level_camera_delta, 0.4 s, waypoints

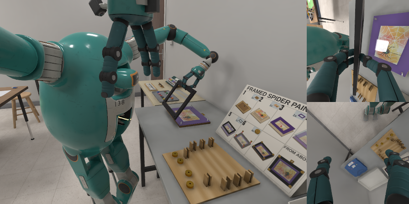R -35 69 302, 0 100 0, 42 0 91, 126, tips 0 -75 146, 12 74 147, -12 74 147. L 197 297 1002, -65 74 -16, 72 67 18, 4, tips 0 9 145, 12 -12 147, -12 -12 146. Base. Camera 1264, 0 37 93, 100 1 0

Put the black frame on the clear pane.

R500500500i500500500m500500500 L591605522501500500496t500478487i500519491m500518492 B500500500
